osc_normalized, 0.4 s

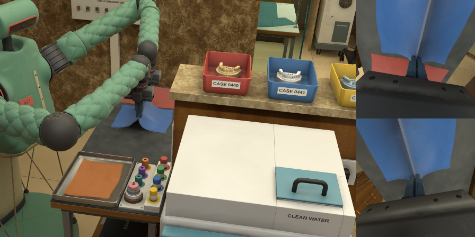R 599 98 66, 0 0 -100, 97 23 0, 2. L 561 247 67, 0 0 -100, -97 -23 0, 2. Base. Camera 1360 -1414 998, -32 81 -49, 92 39 4

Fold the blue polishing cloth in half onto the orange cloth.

[-0.003, 0.004, 0.235, 0.000, 0.000, 0.000, 1.00, 0.002, 0.004, 0.233, 0.000, 0.000, 0.000, 1.00, 0.000, 0.000, 0.000]
